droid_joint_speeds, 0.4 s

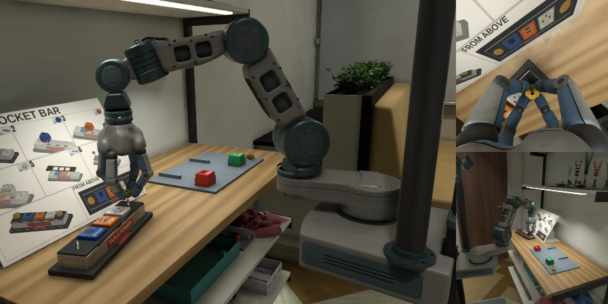R joints -16 -29 23 87 0 70 -159, 518 335 80, 0 0 -100, -92 -39 0, 20, tips 0 -19 156, 20 0 155, 0 20 156, -19 0 156. Torso joints 516. Base. Camera -160 871 392, 56 -78 -26, -82 -58 -2

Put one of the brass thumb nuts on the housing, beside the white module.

[0.03, -0.07, 0.03, 0.05, 0.06, -0.09, -0.28, 0.97, 0.000, 0.000, 0.000, 0.000, 0.000, 0.000, 0.000, 0.000, 0.000, 0.000, 0.000, 0.000, 0.000, 0.000, 0.000, 0.000]
